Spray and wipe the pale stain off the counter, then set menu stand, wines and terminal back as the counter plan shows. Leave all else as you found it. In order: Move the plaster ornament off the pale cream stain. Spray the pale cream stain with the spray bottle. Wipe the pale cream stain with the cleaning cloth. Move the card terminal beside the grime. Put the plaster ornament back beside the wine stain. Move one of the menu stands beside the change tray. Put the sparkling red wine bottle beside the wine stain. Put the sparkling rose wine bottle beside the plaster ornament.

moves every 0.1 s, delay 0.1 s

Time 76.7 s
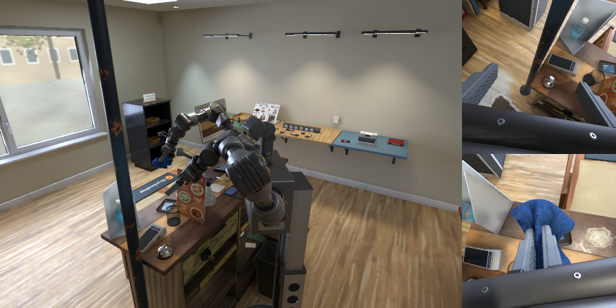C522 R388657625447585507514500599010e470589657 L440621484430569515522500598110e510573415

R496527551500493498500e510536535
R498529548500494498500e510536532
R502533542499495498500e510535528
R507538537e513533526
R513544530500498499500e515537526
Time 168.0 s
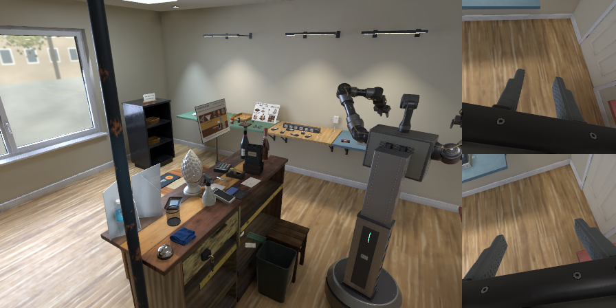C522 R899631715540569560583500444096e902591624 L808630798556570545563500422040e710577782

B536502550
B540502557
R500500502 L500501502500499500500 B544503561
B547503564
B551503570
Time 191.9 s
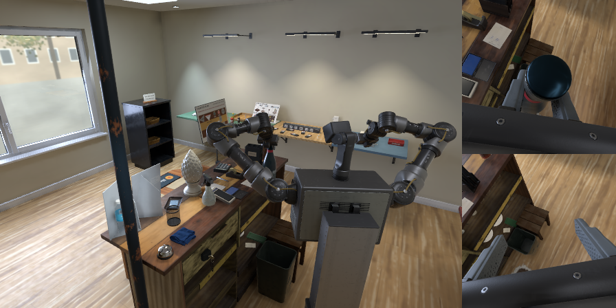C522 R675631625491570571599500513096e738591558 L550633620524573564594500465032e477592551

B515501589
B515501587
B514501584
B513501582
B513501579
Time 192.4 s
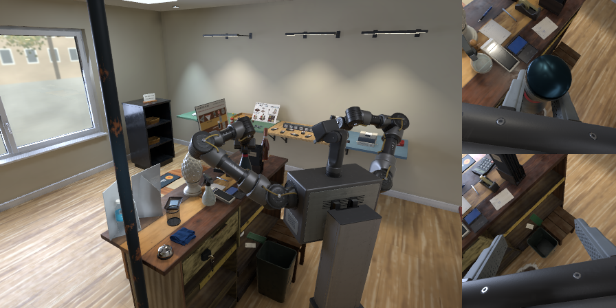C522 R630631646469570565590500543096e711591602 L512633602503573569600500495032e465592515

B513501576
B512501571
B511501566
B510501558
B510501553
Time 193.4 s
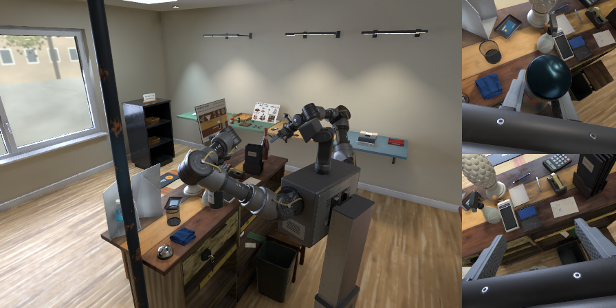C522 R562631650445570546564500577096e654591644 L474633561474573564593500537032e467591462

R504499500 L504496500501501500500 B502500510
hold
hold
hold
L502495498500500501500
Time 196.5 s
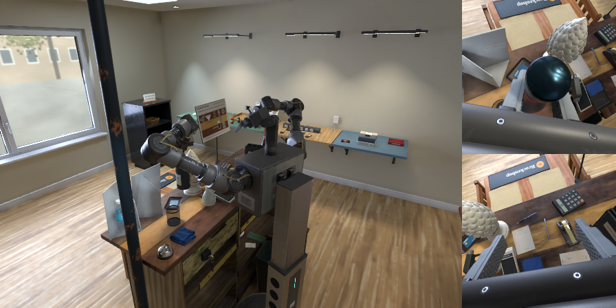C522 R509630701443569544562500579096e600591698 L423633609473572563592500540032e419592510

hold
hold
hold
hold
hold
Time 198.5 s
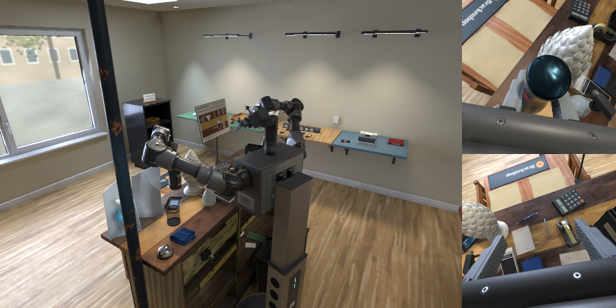C522 R508631702443570544562500579096e600591698 L401657650513572568598500481032e408610541

L487512539501517501500
L492509539501515501500
L496509536501513501500
L499511529501510501500
L501514521501507501500
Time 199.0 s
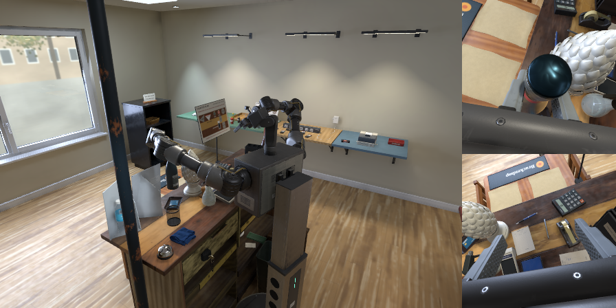C522 R508631702443570544562500579096e600591698 L394666669532572561589500454032e415616571

L500516511500504501500
L500515503
L500511498500500500500
L501506497
hold
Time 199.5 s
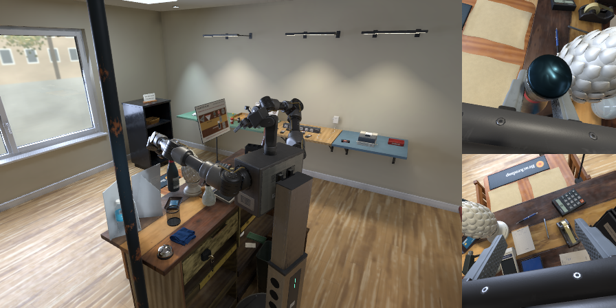C522 R508631702443570544562500579096e600591698 L394675676536572559585500447032e419624583

hold
hold
hold
hold
hold
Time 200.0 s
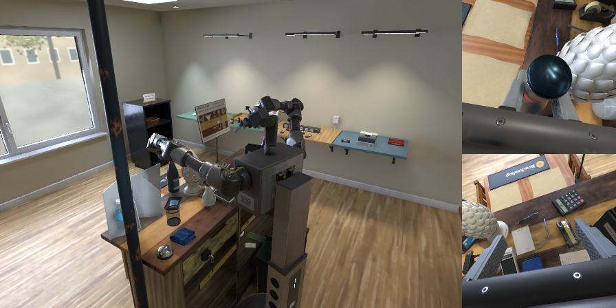C522 R508631702443570544562500579096e600591698 L394677676536572559585500448032e419625583

hold
L502494497
L503494496
hold
L502494497
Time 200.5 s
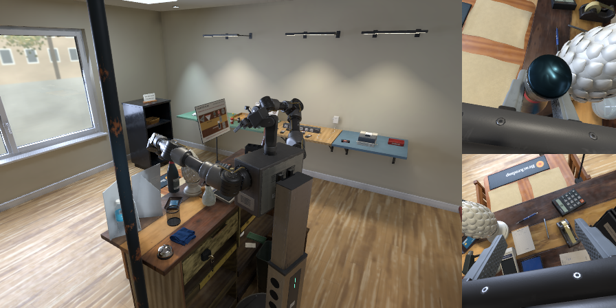C522 R508631702443570544562500579096e600591698 L394677675536572559585500448032e419624582

hold
hold
L502496498
L504498497
L506500495
L508502494
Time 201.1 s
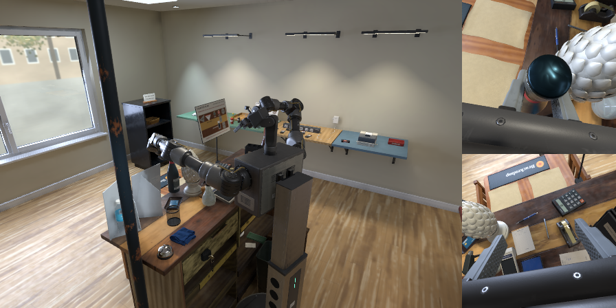C522 R508631702443570544562500579096e600591698 L394677675536572559585500448032e418624582

L508503493
L509505493
L507504495
L506503496
L503500497
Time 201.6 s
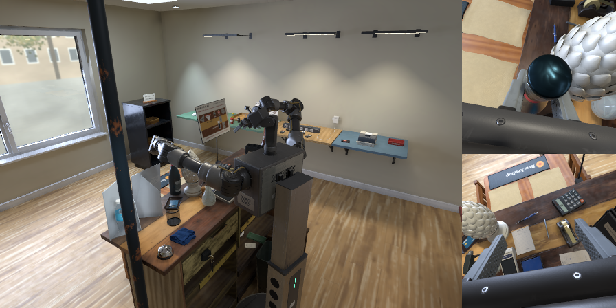C522 R508631702443570544562500579096e600591698 L398681673536572559585500448032e415625577

L502499497
hold
hold
hold
L500496499500500500500
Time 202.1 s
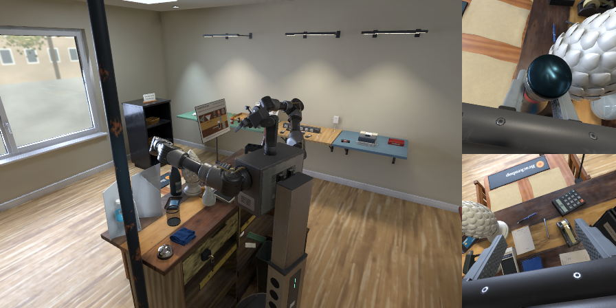C522 R509631702443569544562500579096e600591698 L398681673536572560585501448032e414625576

hold
hold
hold
L501496498
hold
hold
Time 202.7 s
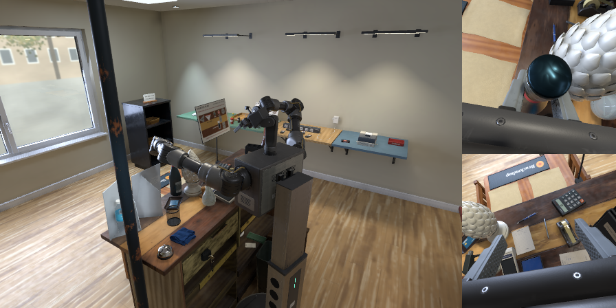C522 R508631702443570544562500579096e600591698 L398682673536572559585501448032e415625576

hold
hold
L501499499500500500538
hold
hold
hold
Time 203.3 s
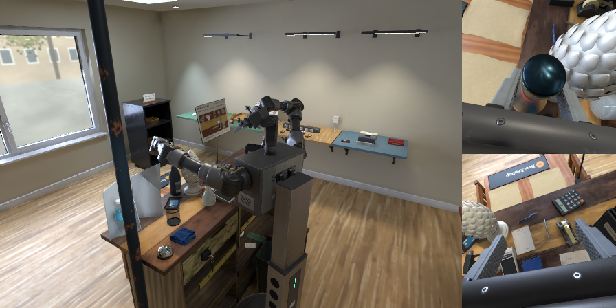C522 R509631702443569544562500579096e600591698 L398681673536572560585501448056e415625576

hold
L500501500
hold
hold
hold
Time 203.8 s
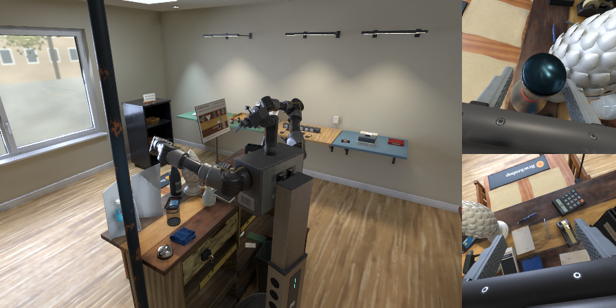C522 R509631702443570544562500579096e600591698 L398681673536572560585501448070e414625576

hold
hold
L499502501
L499502501499500500500
hold
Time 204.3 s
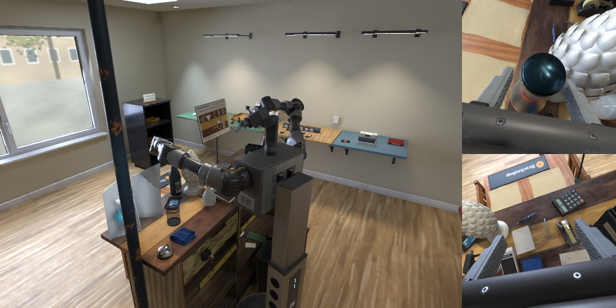C522 R509631702443569544562500579096e600591698 L398682673536572559585500448070e415625576

hold
hold
hold
L498498498
L496496495
L492489489
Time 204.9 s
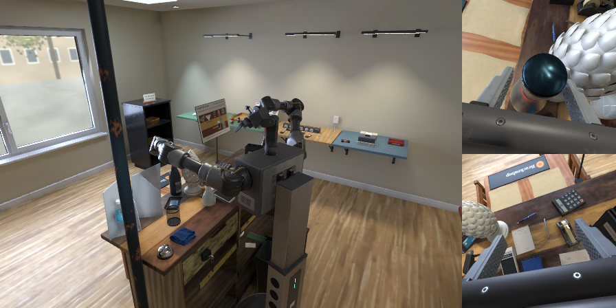C522 R509631702443569544562500579096e600591698 L398682673536572559585500448070e415625577

L490481483
L487473478501500500500
L488470475501499500500
L492471475501496500500
L499472475500493500500
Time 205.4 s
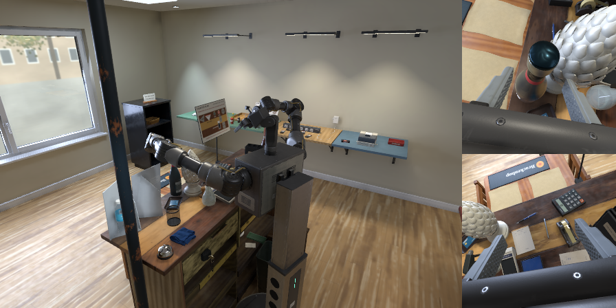C522 R509631702443569544562500579096e600591698 L393672665536572560586501448070e413619569

L508475476500489500500
L515476475500485500500
L519476474501482500500
L521474473501481500500
L522475473501481500500
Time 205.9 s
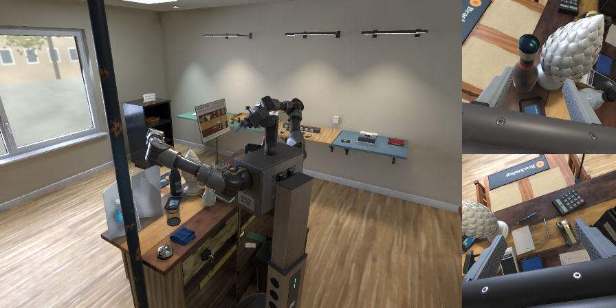C522 R509631702443570544562500579096e600591698 L397660653522571566594501467070e407612546

L522476473500481499500
L522476474500481499500
L522476474500481499500
L522476473500481500500
L521476472500481500500
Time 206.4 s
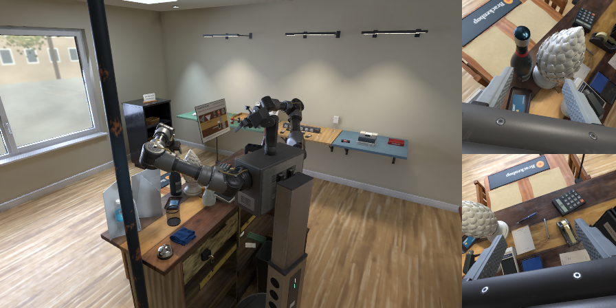C522 R509631702443570544562500579096e600591698 L407648639500570571600501500070e408607528

L522476472500481500500e513474486
L522476472500480499500e516471490
L522476472500480499500e519468493
L521477473500481500500
L519479476500483500500
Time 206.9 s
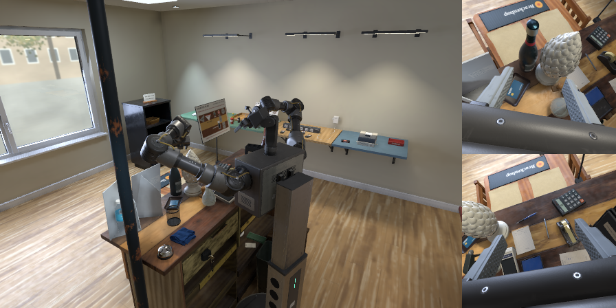C522 R509631701443569544562500579096e600591698 L418636626476569568595500532070e415595521

L516483479499485500500e523468499
L512488484499489499500e521472498
L508492490499493499500e517479497
L504496495
hold
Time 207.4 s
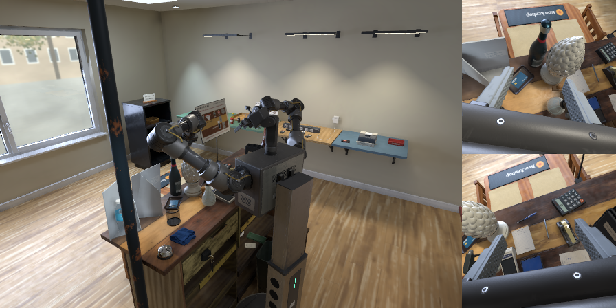C522 R509630702443569544562500579096e600591698 L425628616462569562585500553070e424582519

hold
hold
hold
B500500505
B500500519
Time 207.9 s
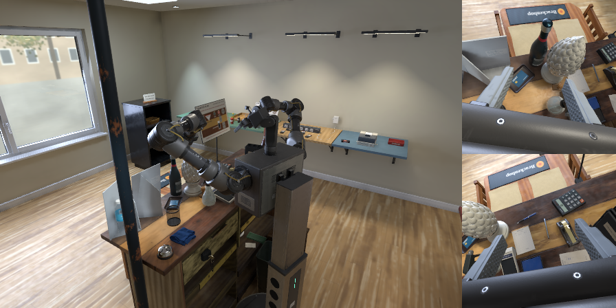C522 R509631702443569544562500579096e600591698 L425628616462569561585500553070e425581519

L500500499 B500500537
R497500498 L498500497500499500500 B500500548
B500500547
B500500533
hold
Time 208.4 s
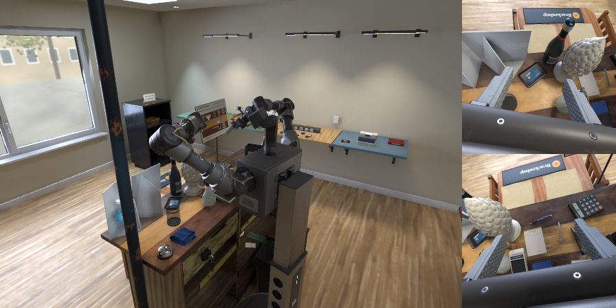C522 R492631695438569537551500586096e583591703 L420628599454569556577500564070e431581504

R505500503 L504499504
hold
hold
R499500500
hold
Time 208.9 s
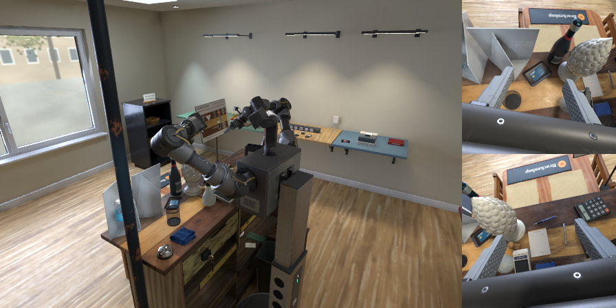C522 R490631694437569535549500587096e580591703 L420628597453569554575500566070e433581501

L497501497
hold
hold
hold
hold
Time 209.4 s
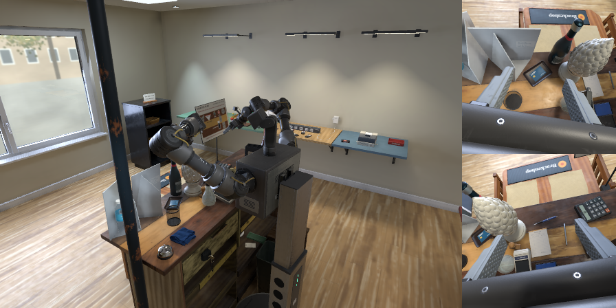C522 R489631693437569536549500587096e580591703 L419628596453569554575500566070e433581501

R503501504500502500480
R506503510501504500500e509499500
R513507522501507500500e518498498
R521510533501510500500e525497497
R528513543501513501500e530499497
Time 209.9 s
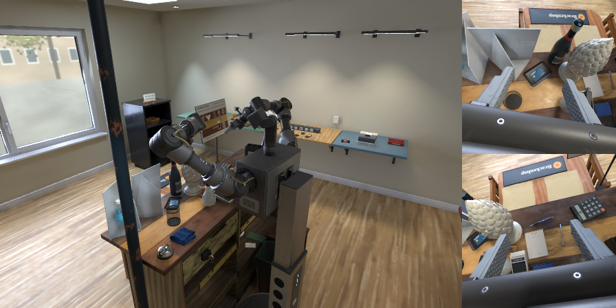C522 R491632697439569539554499584078e583591703 L418628596453569554575500566070e433581501

R532515549501515501500e531498496
R533517552501516501500e529500496
R533516551502517500500e524506500
R532516551502517500500e519509502
R533516552502517500500e517510502
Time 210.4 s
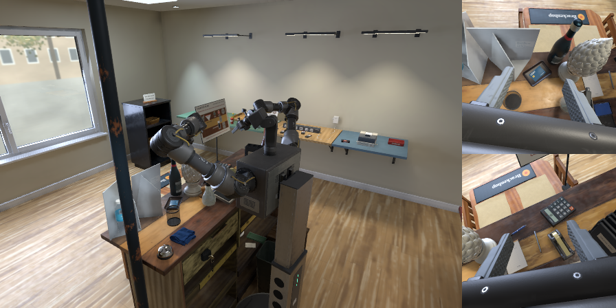C522 R506639721450568554573499569076e597591702 L419628596453569554575500566070e433581501

R533515552502517501500e515512504
R534516552502517501500e512517507
R534516551502517500500e509519509
R534517551502517500500e508518508
R534516551502517500500e506517507
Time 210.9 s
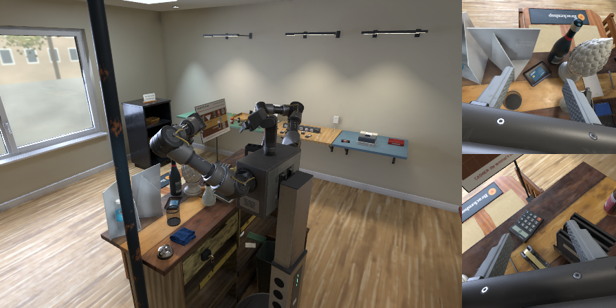C522 R521647746466566567589498546076e604599705 L419628596453569554575500566070e433581501

R533516551502517501500
R533516550502517500500
R534516550502517500500
R534516551502517500500
R534516550502517501500
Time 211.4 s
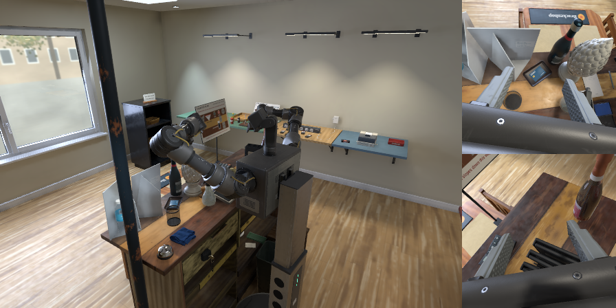C522 R538655771487564576598498519076e606607709 L419628596453569554575500566070e433581501

R534515550503517501500
R533515549503516501500e491518509
R533515549502516500500e486521511
R533516548502516500500e483522511
R530515545502515500500e479519510
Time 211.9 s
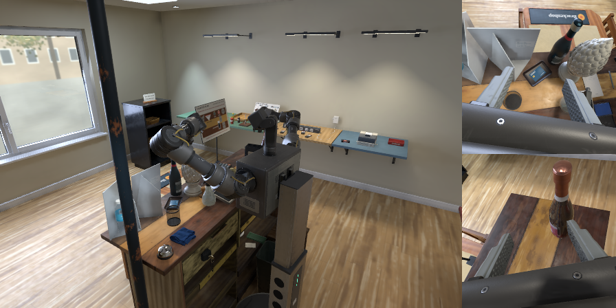C522 R554663795507562578600499492076e602615713 L419628596453569554575500566070e433581501

R526513538502513501500
R518508527502510501500
R511504517501506500500
R504501507501503500500
hold
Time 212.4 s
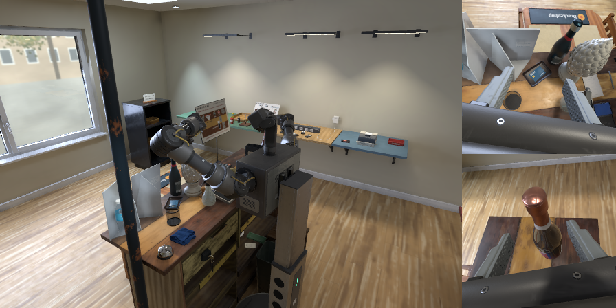C522 R566669812522560576596500472076e593621716 L419628597453569554575500566070e433581501

hold
hold
hold
hold
R499500500
R499500501
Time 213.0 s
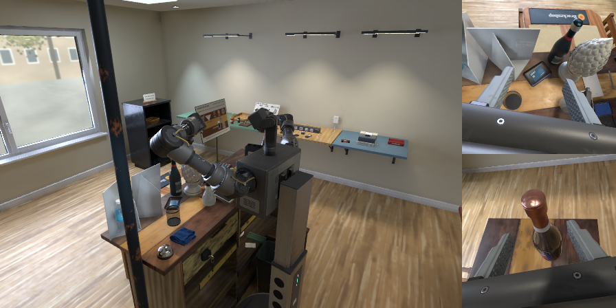C522 R566669813523560577596500471076e592621716 L419628596453569554575500566070e433581501

hold
hold
hold
R501503503
R503507507
R505512512
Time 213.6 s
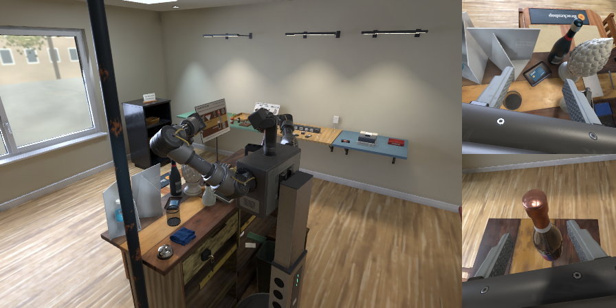C522 R566669814523560577596500471076e592621716 L419628596453569554575500566070e433581501

R507516517
R508520522500499500500
R509520524
R508517521
R505514517
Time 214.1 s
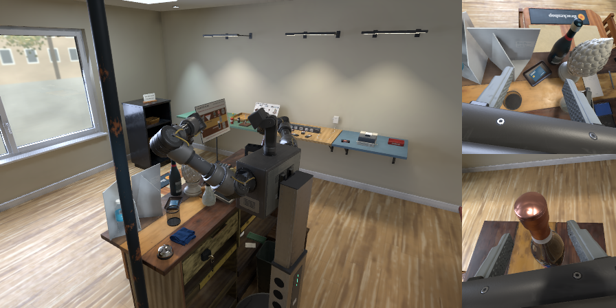C522 R569677822523560576596500471076e586627718 L419628596453569554575500566070e433581501

R504510512500500500500
R502506508
hold
hold
hold
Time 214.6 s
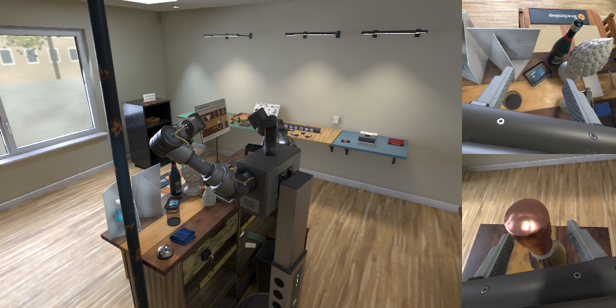C522 R571682828523560576596500472076e579632718 L419628596453569554575500566070e433581501

hold
hold
hold
R501500500
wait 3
R500499500500500500460
R500499500500500500460
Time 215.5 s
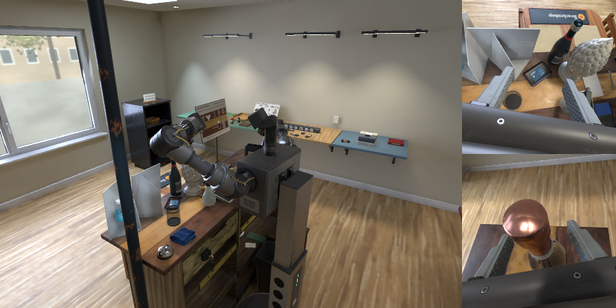C522 R571682828523560577596500472076e579632718 L419628596453569554575500566070e433581501

R499500499500500500460
hold
R500500500500500500460
R501499500500500500460
R500500500500500500464
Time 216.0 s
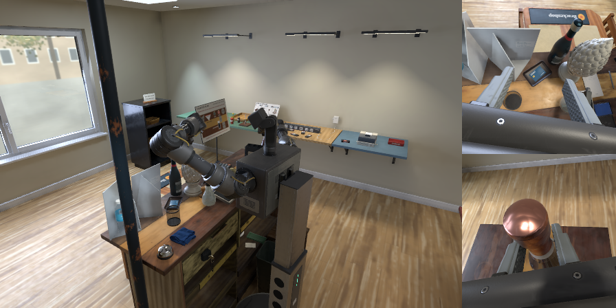C522 R571682828523560577596500472033e579632718 L419628596453569554575500566070e433581501

hold
hold
hold
R501497500
R501494499
R500487499
